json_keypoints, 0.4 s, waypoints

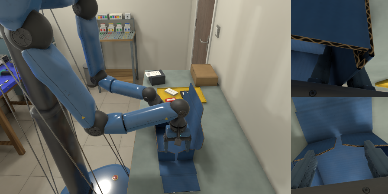R 506 -130 84, 0 0 -100, -99 -12 0, 83. L 493 111 35, 54 7 -84, -13 99 0, 29. Base. Camera 440 -715 745, -9 83 -55, 100 8 -3
{"right": {"points": [505.6, -130.3, 203.6, 557.1, -124.4, 83.7, 454.6, -136.5, 83.5]}, "left": {"points": [428.2, 102.9, 135.5, 490.0, 135.4, 34.9, 496.1, 86.7, 34.9]}, "base": [0.0, 0.0, 0.000]}

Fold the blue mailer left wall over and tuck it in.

{"right": {"points": [502.1, -130.4, 188.7, 550.9, -124.4, 67.5, 447.5, -136.5, 70.0]}, "left": {"points": [430.8, 103.9, 135.6, 492.8, 130.1, 34.8, 497.3, 95.6, 34.6]}}
